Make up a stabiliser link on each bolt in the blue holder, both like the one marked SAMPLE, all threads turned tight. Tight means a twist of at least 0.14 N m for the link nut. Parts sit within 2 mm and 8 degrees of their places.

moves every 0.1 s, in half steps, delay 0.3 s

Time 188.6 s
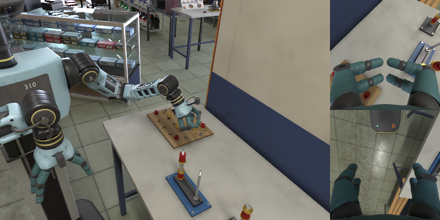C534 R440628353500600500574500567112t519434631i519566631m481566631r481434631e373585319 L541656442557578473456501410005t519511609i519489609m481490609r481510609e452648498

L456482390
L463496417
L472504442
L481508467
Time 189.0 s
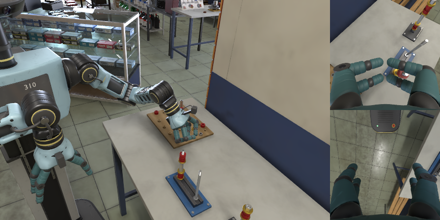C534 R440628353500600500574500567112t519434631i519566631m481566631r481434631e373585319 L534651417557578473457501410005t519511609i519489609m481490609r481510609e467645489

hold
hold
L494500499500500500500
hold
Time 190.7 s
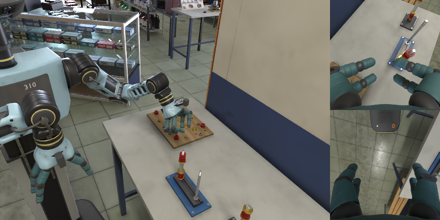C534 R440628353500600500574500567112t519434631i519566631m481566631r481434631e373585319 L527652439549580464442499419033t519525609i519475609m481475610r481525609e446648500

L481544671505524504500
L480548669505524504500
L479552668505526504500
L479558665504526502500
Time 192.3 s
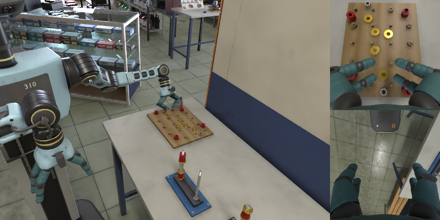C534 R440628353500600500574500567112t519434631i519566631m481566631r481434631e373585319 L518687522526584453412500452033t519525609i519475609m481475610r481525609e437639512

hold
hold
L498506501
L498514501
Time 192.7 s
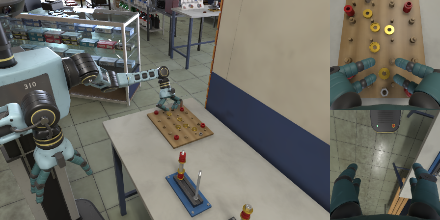C534 R440628353500600500574500567112t519434631i519566631m481566631r481434631e373585319 L518690523526585453412500452033t519525609i519475609m481475610r481525609e437639511

L498522501
L498528501
L498528501
L498526501500500500500t500494500i500506500m500505500r500494500
L498518501t500488500i500512500m500511500r500488500
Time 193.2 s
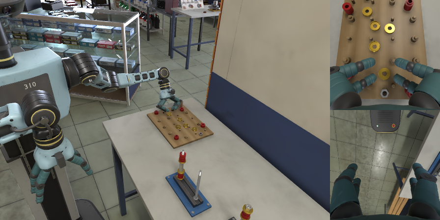C534 R440628353500600500574500567112t519434631i519566631m481566631r481434631e373585319 L518692523525585453412500452033t519525609i519475609m481475610r481525609e438640511

L498512501t500488500i500512500m500512500r500488500
L497506499t500499499i500502499m500502499r500498499
L497504499t500498498i500504497m500506497r500495497
Lt500496496i500507494m500510493r500491493
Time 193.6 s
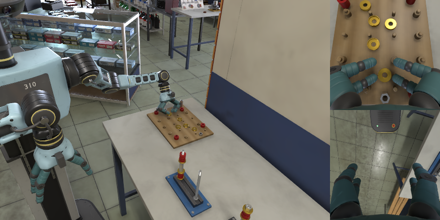C534 R440628353500600500574500567112t519434631i519566631m481566631r481434631e373585319 L518696523525585453412500452024t519520609i519480609m481479610r481520609e439640510

Lt500493495i500510493m500513492r500488492
Lt500495497i500508495r500488493
Li500504498
Li500501500
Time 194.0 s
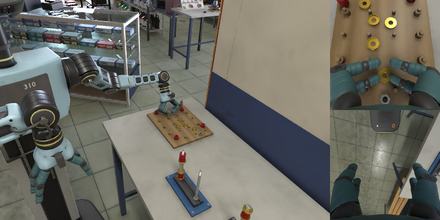C534 R440628353500600500574500567112t519434631i519566631m481566631r481434631e373585319 L519697523525585454412500452011t519514607i519487607m481483609r481517609e439640510

Li500500501
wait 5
L497488499
L498470497
L500452478500498500500
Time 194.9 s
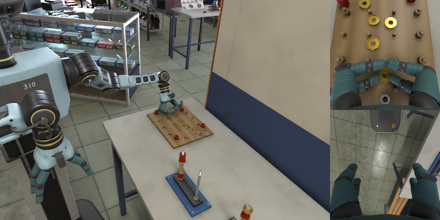C534 R440628353500600500574500567112t519434631i519566631m481566631r481434631e373585319 L519697523525585454412500453000t519509605i519494603m481483609r481517609e439640510

L500438452500494500500r500488492
L503432420500490500500
L507428391497486499500
L511428368497482499500
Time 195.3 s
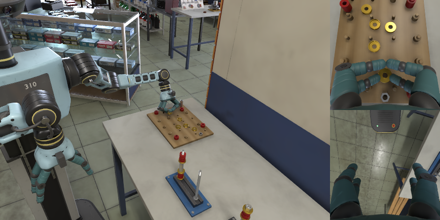C534 R440628353500600500574500567112t519434631i519566631m481566631r481434631e373585319 L519691521526585454413500451000t519509605i519494603m481483609r481517609e437640510

L513428352497480499500e475522483
L513428342497480499500
L513428338497480499500
L511430334497478499500
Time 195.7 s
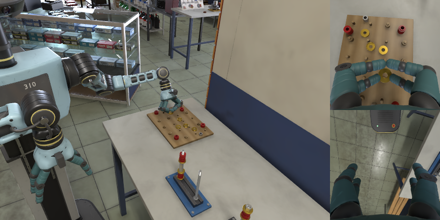C534 R440628353500600500574500567112t519434631i519566631m481566631r481434631e373585319 L521680502530585457417500444000t519509605i519494603m481483609r481517609e431644508

L512432333497478499500
L512436333497478499500
L512438333497478499500
L511440332497478499500
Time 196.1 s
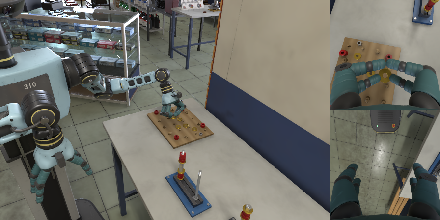C534 R440628353500600500574500567112t519434631i519566631m481566631r481434631e373585319 L523671480534586461424500435000t519509605i519494603m481483609r481517609e431646506

L513440330496478498500
L513442330498478497500
L511444332499478498500
L511452339499478498500e628464452
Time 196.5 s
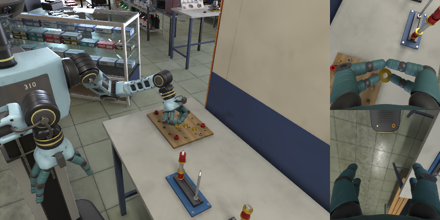C534 R440628353500600500574500567112t519434631i519566631m481566631r481434631e373585319 L526662454538586465432500427000t519509605i519494603m481483609r481517609e440648503

L511458353499480498500
L509468373499482498500
L507478396499486498500
L504492421499488498500
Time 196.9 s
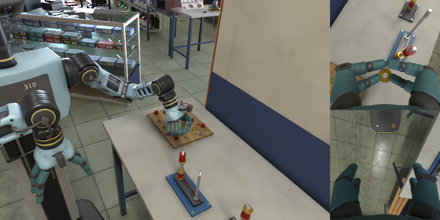C534 R440628353500600500574500567112t519434631i519566631m481566631r481434631e373585319 L529653425543585470442500418000t519509605i519494603m481483609r481517609e464643494

L503502446
L501506468
L499504484
hold
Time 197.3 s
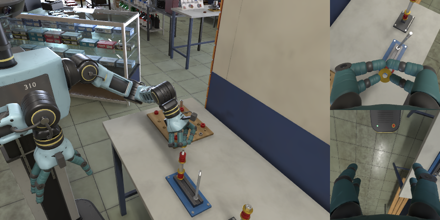C534 R440628353500600500574500567112t519434631i519566631m481566631r481434631e373585319 L530652411545585474448501414000t519509605i519494603m481483609r481517609e475640486

L496498498499500498500
L497498499
hold
hold
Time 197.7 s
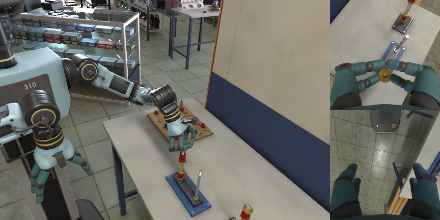C534 R440628353500600500574500567112t519434631i519566631m481566631r481434631e373585319 L530652409545585473449500414000t519509605i519494603m481483609r481517609e475640485

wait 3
L498502501
L497506502
L497508502
L497508502
L497510499
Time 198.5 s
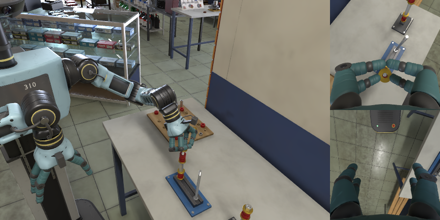C534 R440628353500600500574500567112t519434631i519566631m481566631r481434631e373585319 L530652408546585473449500414000t519509605i519494603m481483609r481517609e475640485

L497512499
L496516500
L496518500
L498520501
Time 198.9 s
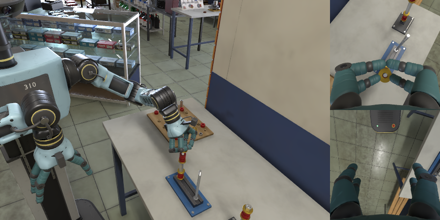C534 R440628353500600500574500567112t519434631i519566631m481566631r481434631e373585319 L530654409546585473449500414000t519509605i519494603m481483609r481517609e474641485

L498518501m500511493
Lt500504501i500495502m500507495r500492494
Lt500511504i500487505m500498499r500501498
L497502499t500515505i500482506m500492501r500508500
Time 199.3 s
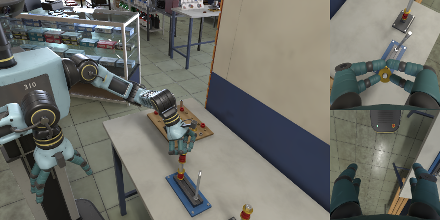C534 R440628353500600500574500567112t519434631i519566631m481566631r481434631e373585319 L530657409546585473449500414000t519509605i519494603m481483609r481517609e473642486

Lt500513504i500484505m500490501r500509501
hold
Lm500496501
hold
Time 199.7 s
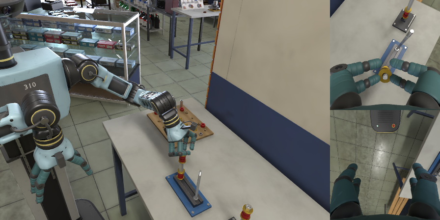C534 R440628353500600500574500567112t519434631i519566631m481566631r481434631e373585319 L530659409546585473449500414018t519518608i519484607m481482608r481518608e473642486

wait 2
L485486507
L475474516i500501500m500501500r500499500
L464460533t500498499i500504499m500504499r500496499
L461458554499498498500t500499500i500501500m500501500r500499500
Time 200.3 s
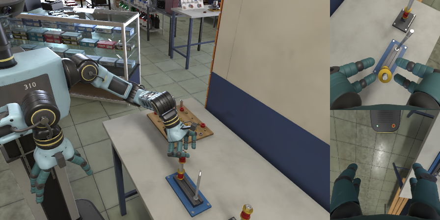C534 R440628353500600500574500567112t519434631i519566631m481566631r481434631e373585319 L530659409546585473449500414035t519526610i519474610m481474610r481526610e472642486

L471476589t500497499i500504498m500504498r500496498
L490500622498498497500t500500499i500499500m500499500r500501500
L510526650498496497500
L521542667498496494500t500501500
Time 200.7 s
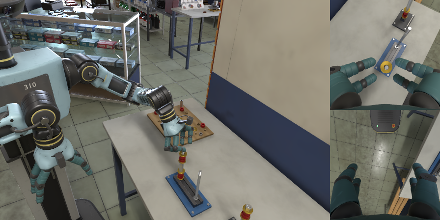C534 R440628353500600500574500567112t519434631i519566631m481566631r481434631e373585319 L526654413546585473449500414032t519525610i519476610m481476610r481524610e470642489

L528552674498494494500m500499500
L533558678500494493500e387510539
L535564677500494493500e405504530
L536568676500494493500e421498522
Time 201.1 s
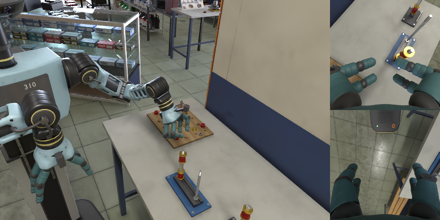C534 R440628353500600500574500567112t519434631i519566631m481566631r481434631e373585319 L527657436548583471450498414033t519525609i519476609m481476610r481524609e449647500

L535572674500494493500e440498514
L536576672500494493500e459498510
L535576663500494493500e477498505
L533576649498494494500e492498503
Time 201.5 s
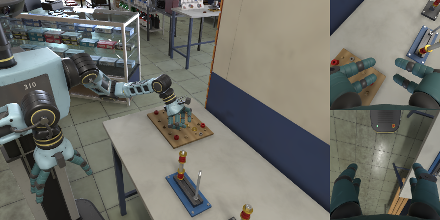C534 R440628353500600500574500567112t519434631i519566631m481566631r481434631e373585319 L533667463551581471451499413033t519525609i519476609m481476609r481524609e436647504

L528570627498494494500e503498501
L522566605
L514556574
L508546550502496496500
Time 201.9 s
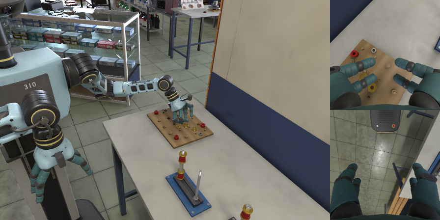C534 R440628353500600500574500567112t519434631i519566631m481566631r481434631e373585319 L539679487554579471453499412033t519525609i519476609m481476609r481524609e434647505

L504530528
hold
hold
L497500502500500500500
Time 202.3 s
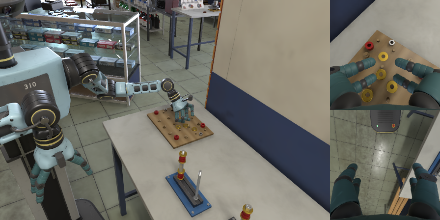C534 R440628353500600500574500567112t519434631i519566631m481566631r481434631e373585319 L542688499556578471455499411033t519525609i519476609m481476609r481524609e435647504

hold
hold
L500506500
L500514500
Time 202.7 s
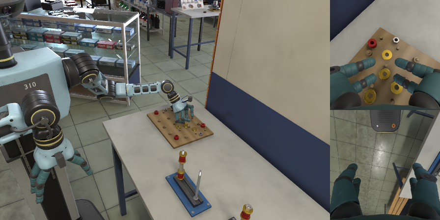C534 R440628353500600500574500567112t519434631i519566631m481566631r481434631e373585319 L542689500556578472455500411033t519525609i519476609m481476609r481524609e435647504

L502522499
L499528498
L499528498
L497526499t500494500i500506500m500506500r500494500
